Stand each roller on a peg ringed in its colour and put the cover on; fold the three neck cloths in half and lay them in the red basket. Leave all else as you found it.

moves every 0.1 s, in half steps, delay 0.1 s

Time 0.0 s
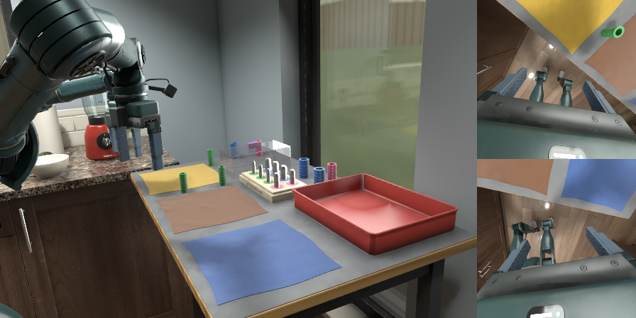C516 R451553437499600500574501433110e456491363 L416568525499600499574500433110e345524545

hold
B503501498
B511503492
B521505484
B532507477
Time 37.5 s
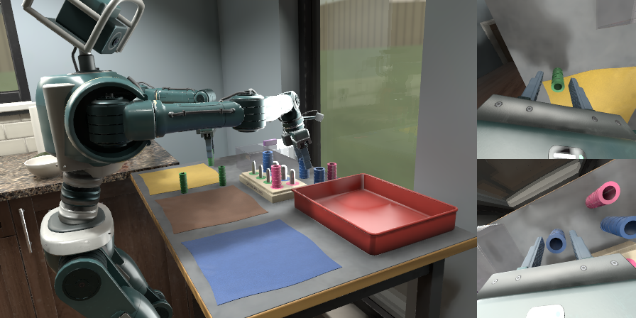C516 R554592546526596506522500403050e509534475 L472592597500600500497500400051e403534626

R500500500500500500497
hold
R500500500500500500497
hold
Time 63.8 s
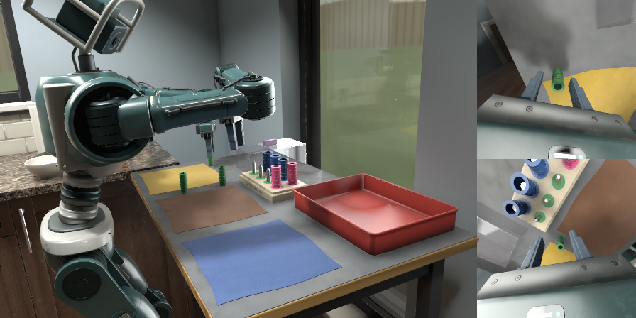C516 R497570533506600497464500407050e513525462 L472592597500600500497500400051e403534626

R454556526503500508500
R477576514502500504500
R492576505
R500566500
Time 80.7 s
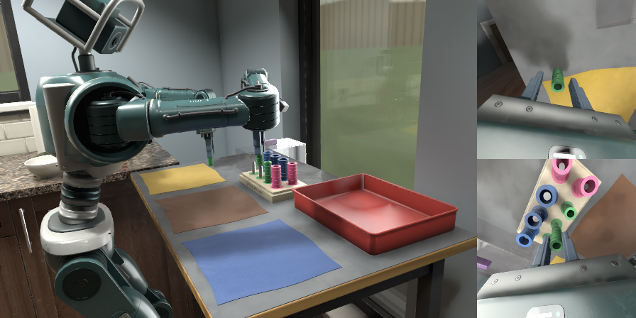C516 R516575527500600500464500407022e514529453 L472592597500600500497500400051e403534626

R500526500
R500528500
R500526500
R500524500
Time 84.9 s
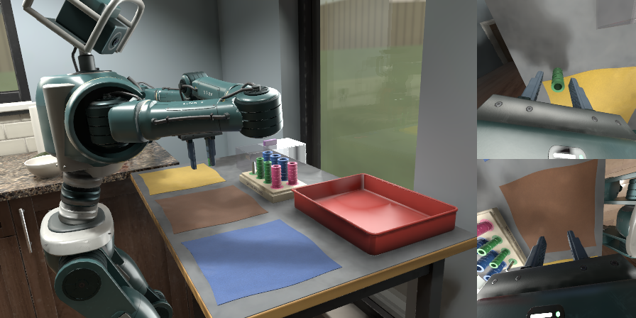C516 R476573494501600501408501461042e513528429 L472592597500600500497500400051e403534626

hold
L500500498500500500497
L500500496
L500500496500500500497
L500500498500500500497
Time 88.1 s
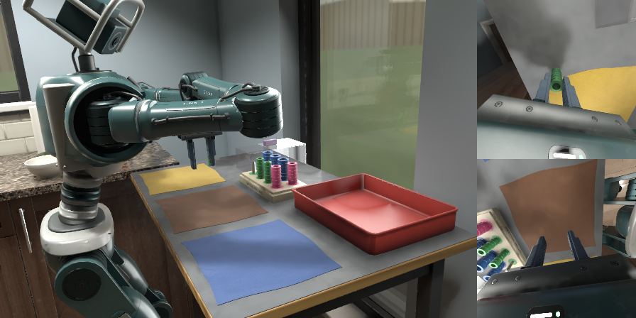C516 R476573494500600500408501461042e513528429 L472592596500600500497500400022e404534626

L500432500
L502422496
L505422488
L513434469500504500500e530468493
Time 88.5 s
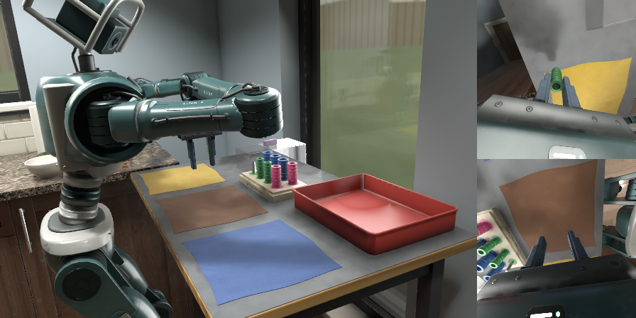C516 R476573494500600500408501461042e513528429 L472578596500600500497500400022e404530626

L526452450500506500500e551476487
L532474435500506502500e565484482
L536494427498506502500
L538500424500506500500
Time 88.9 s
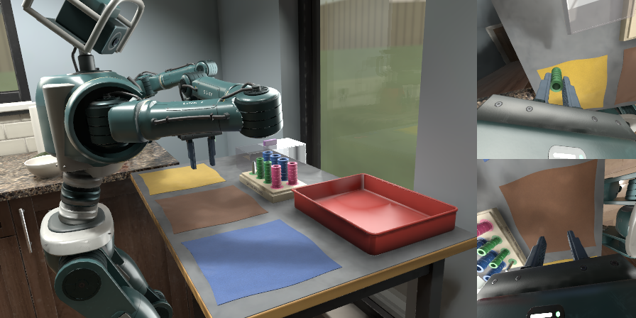C516 R476573494500600500408501461042e513528429 L477567586500600500493500400022e414525623

R500500500 L538500424500506498500
L538498424500506498500
L540498426498508500500
L542500428498508500500e566490456
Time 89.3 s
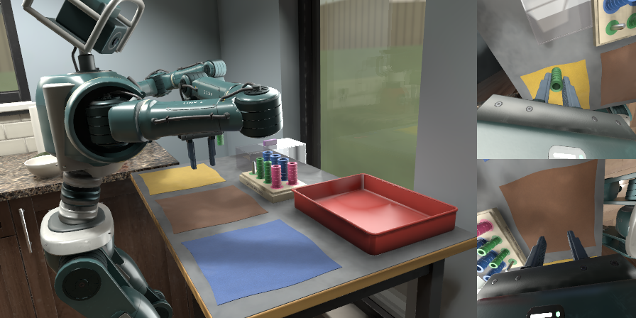C516 R476573494500600500408501461042e513528429 L485567569500600501488501401022e429524617

L546500430500506500500
L553500435500504498500
L557502441500504500500
L557504443500506500500
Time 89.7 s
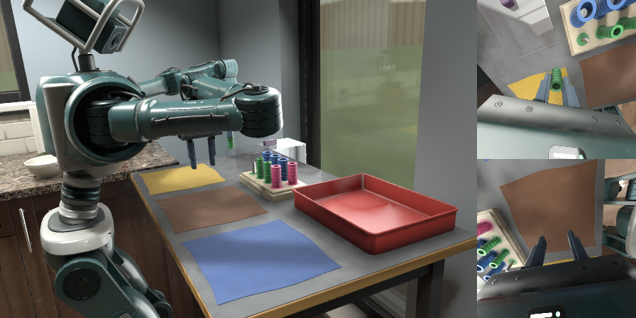C516 R476573494500600500408501461042e513528429 L496566554500600500484500401022e444522606

L557504445
L554510453500504498500
L543516462500504498500
L524520478
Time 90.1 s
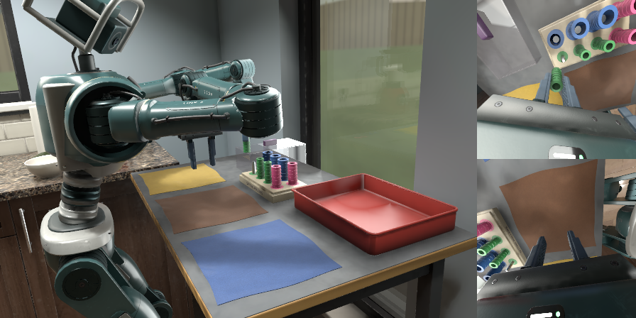C516 R476573494500600500408501461042e513528429 L508568542500600500480500402022e455523593

L511518493
L504512500
hold
hold
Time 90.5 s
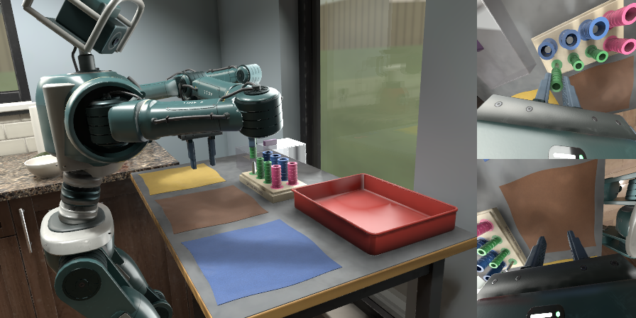C516 R476573494500600500408501461042e513528429 L512571539500600500479500402022e458525590

hold
L498504500
L496506500
L498508500e498496502
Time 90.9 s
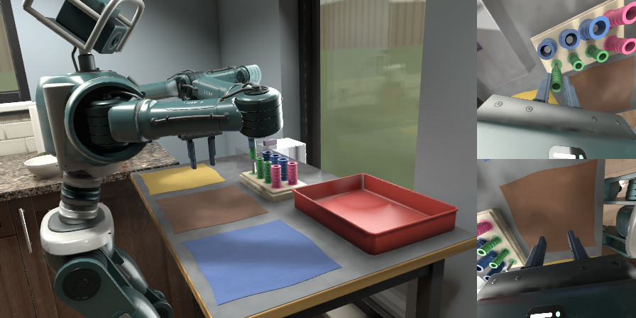C516 R476573494500600500408501461042e513528429 L511572539500600500479500402022e457525590

L500508500
L500512500
L500518500
L500524500
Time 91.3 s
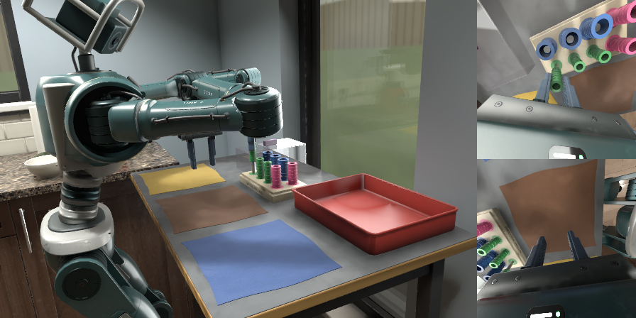C516 R476573494500600500408501461042e513528429 L511575539500600500479500402022e457525590

L500526500
L500526500
L500526500
L500524500
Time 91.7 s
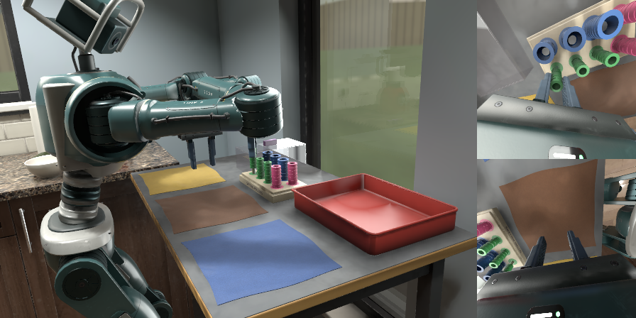C516 R476573494500600500408501461042e513528429 L511580539500600500479500402022e457528590

L500520500
L500514500
L500508500
L500504500
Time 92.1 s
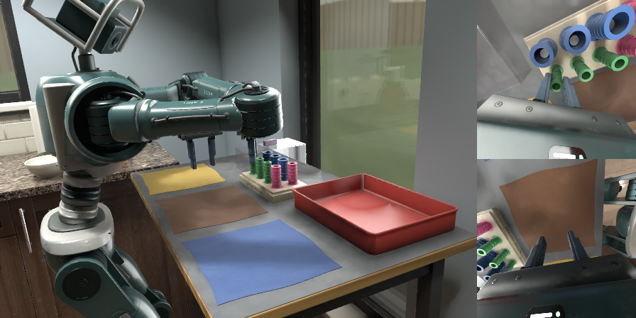C516 R476573494500600500408501461042e513528429 L511584539500600500479500402022e457530590

hold
hold
L500500500500500500509
hold
hold
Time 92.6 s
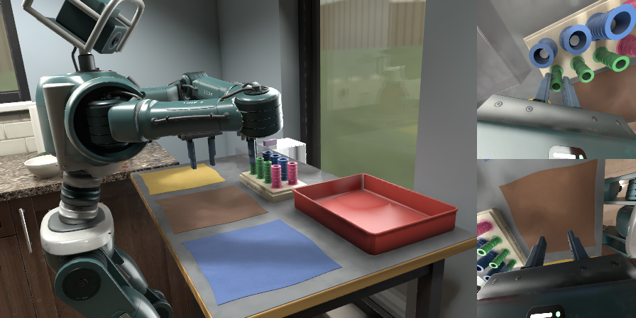C516 R476573494500600500408501461042e513528429 L511584539500600500479500402022e457531590

hold
hold
hold
L500488500
L500474500
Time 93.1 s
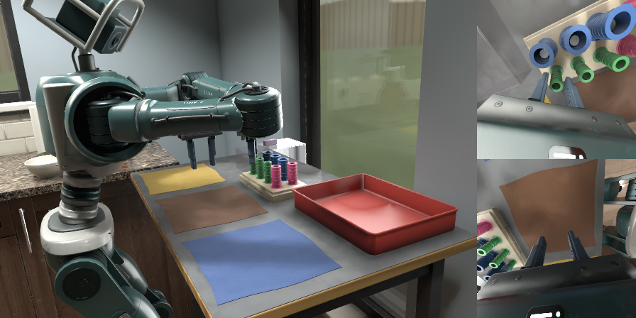C516 R476573494500600500408501461042e513528429 L511584539500600500479500402031e457531590

L500452502
L503438506500498500503
L510444525500490500500
L518462547500480500500
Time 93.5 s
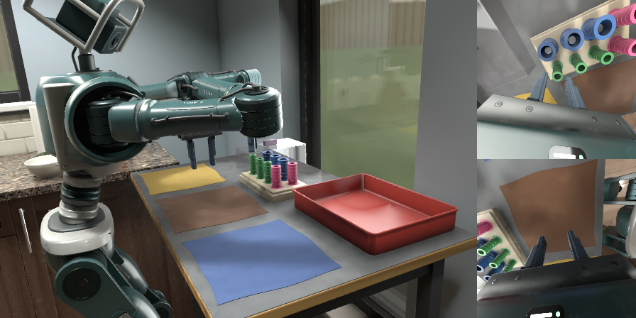C516 R476573494500600500408501461042e513528429 L512573540500600500481500402034e457526590

L523480560500474500500e491484513
L526494564500472502505e489490513
L526500564500472500500e493496511
L526500564500472500500
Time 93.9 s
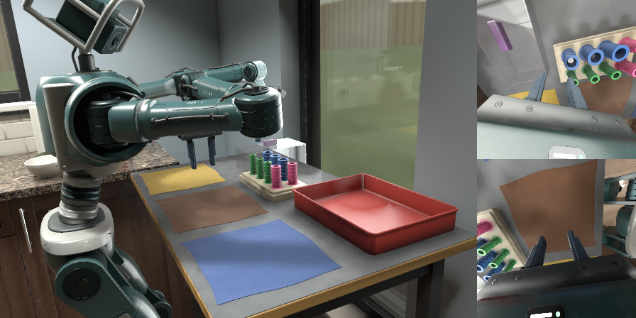C516 R476573494500600500408501461042e513528429 L517570553500600500500500400039e455523593

L526500566500472500500
L526500566500474500505
L526500564500474500500
L524502564500472500500
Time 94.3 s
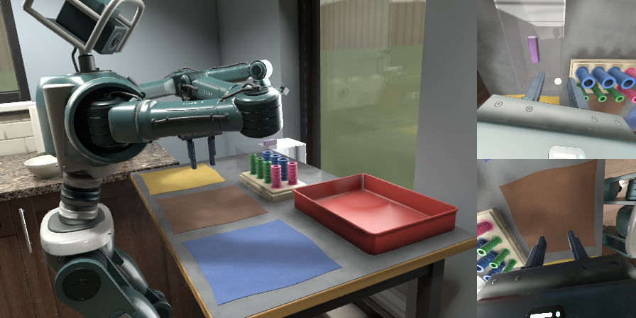C516 R476573494500600500408501461042e513528429 L523570567500600500521500402044e454523595

L524514562502474498500
L523530554502476498500
L515544535500484500500
L507552515500494500503
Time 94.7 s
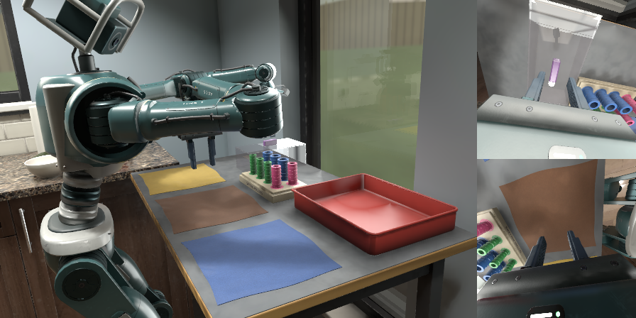C516 R476573494500600500408501461042e513528429 L528574580500600500540500408044e455525594

L503542506
L500526500
L498512498
hold
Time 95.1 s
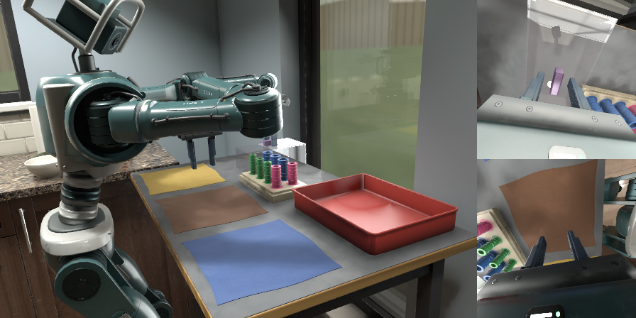C516 R476573494500600500408501461042e513528429 L528582581500600500540500409047e455529594

hold
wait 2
L500502500500500500493
hold
L500502500500500500493
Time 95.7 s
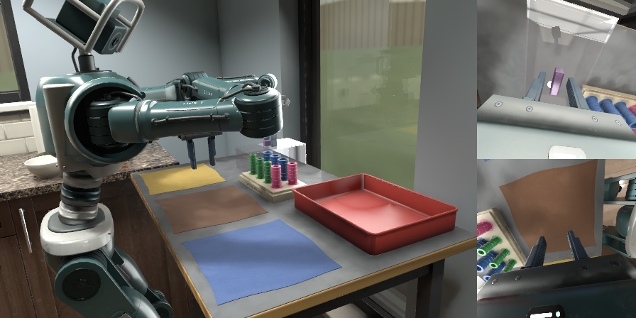C516 R476573494500600500408501461042e513528429 L528582581500600500541500409040e455530594

hold
L500502500500500500493
hold
L500502500500500500493
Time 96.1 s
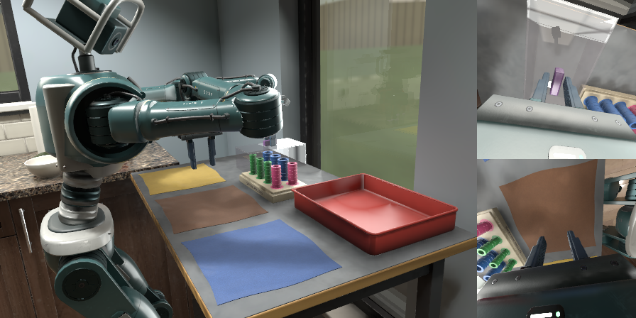C516 R476573494500600500408501461042e513528429 L528582581500600500541500409029e455530594

hold
L500502500500500500493
hold
L500502502500500500494
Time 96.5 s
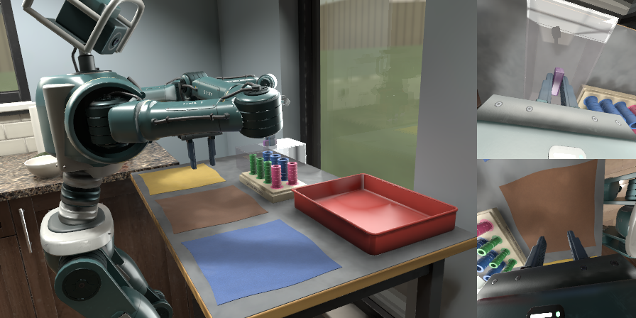C516 R476573494500600500408501461042e513528429 L528582581500600500540500409016e455530594

hold
L500502502500500500494
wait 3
L500494502
L500484502e500484500
L502464500
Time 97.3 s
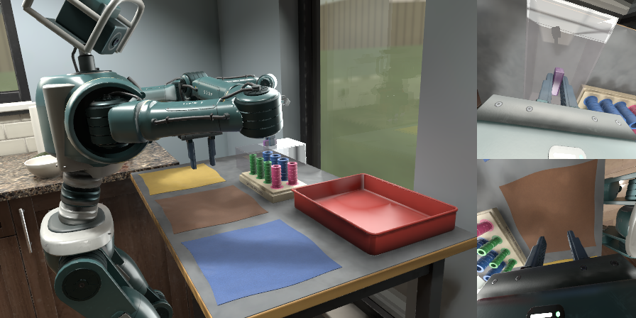C516 R476573494500600500408501461042e513528429 L528582581500600500540500409016e454530595

L502446496
L500434498
L500428500
L500426500
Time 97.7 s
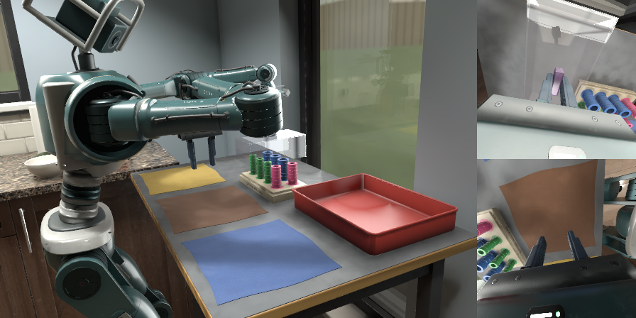C516 R476573494500600500408500461042e513527429 L528571581500600500540500409016e455524594

L500428496500502500500
L499436484500510500500
L498448474500520500500
L497466468500526500500
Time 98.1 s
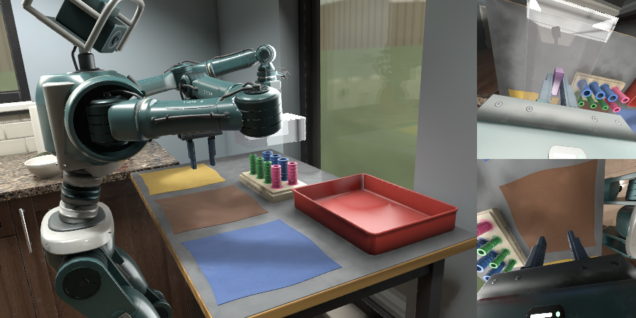C516 R476573494500600500408500461042e513527429 L528556580500600500537500407016e456517591

L497484464500528500500e501486490
L497492464500528500500
L499496464500528500500
L499498464500528500500
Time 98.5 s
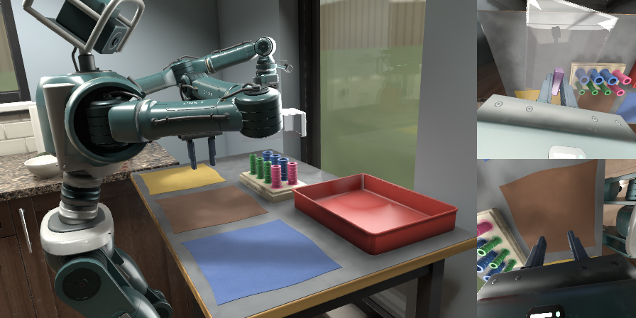C516 R476573494500600500408500461042e513528429 L527551572500600500517500402016e456514588

L497500464500528500500
L497500464500528500500
L499500464500528500500
L499500464500528502500
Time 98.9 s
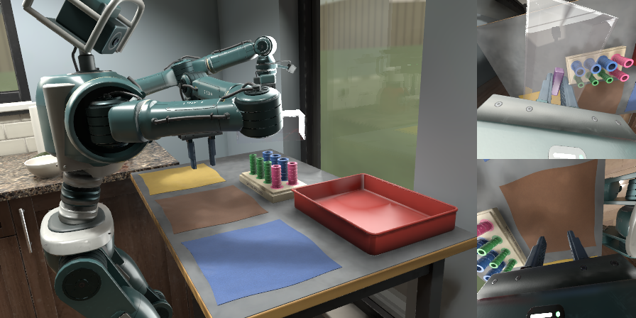C516 R476573494500600500408501461042e513528429 L527551564500600500496500400016e458514586

L497498464500528502500
L497498466500528500500
L497500464500528500500
L497500464500528500500
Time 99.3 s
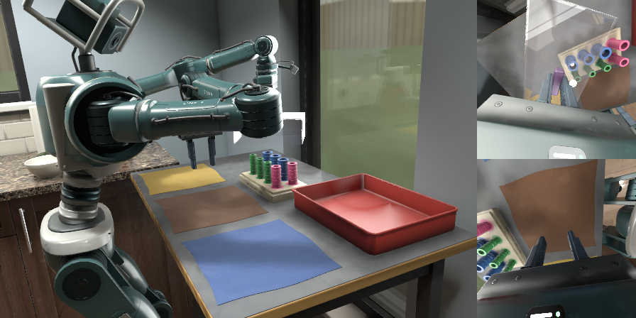C516 R476573494500600500408500461042e513528429 L527551557500600500474500403016e459514583

L499498464500528500500
L499498464500528500500
L497500464500528500500e505492486
L497500464500528500500
